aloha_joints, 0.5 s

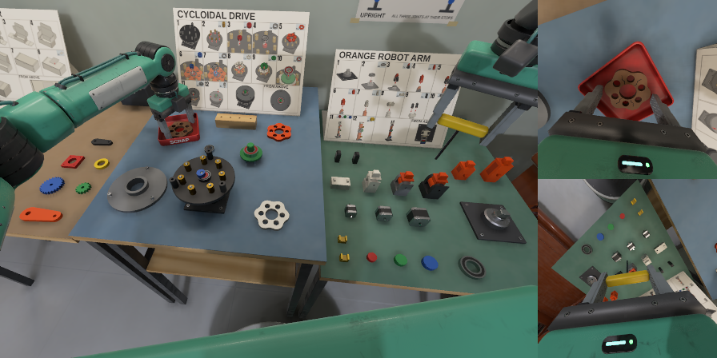R joints 123 76 -95 124 -68 107 -87, 409 -376 237, 1 1 -100, 67 74 1, 71. L joints 85 22 -86 57 85 -89 -94, 766 184 21, 0 0 -100, 78 -63 0, 88. Torso joints 506. Base. Camera 132 -12 492, 63 -9 -77, -14 -99 0
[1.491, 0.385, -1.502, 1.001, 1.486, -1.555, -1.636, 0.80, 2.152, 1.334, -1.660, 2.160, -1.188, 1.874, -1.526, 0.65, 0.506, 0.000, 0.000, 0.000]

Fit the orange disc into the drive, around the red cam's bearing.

[1.559, 0.313, -1.514, 1.010, 1.529, -1.602, -1.462, 0.87, 2.157, 1.331, -1.657, 2.155, -1.182, 1.880, -1.526, 0.56, 0.502, 0.000, 0.000, 0.000]
